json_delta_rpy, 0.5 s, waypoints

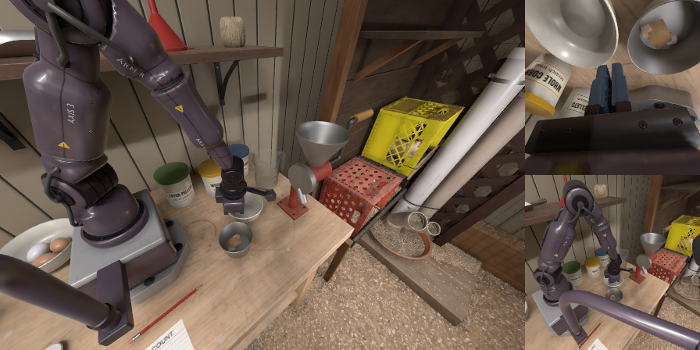R 266 -78 121, 5 24 -97, -50 -83 -23, 4. Camera 122 -412 537, 47 62 -63, 80 -60 0

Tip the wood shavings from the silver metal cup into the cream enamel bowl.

{"arm": {"position": {"x": -28.0, "y": 7.0, "z": -17.8}, "rotation": {"roll": -20.0, "pitch": 6.3, "yaw": 26.8}, "grip": 0.32}}
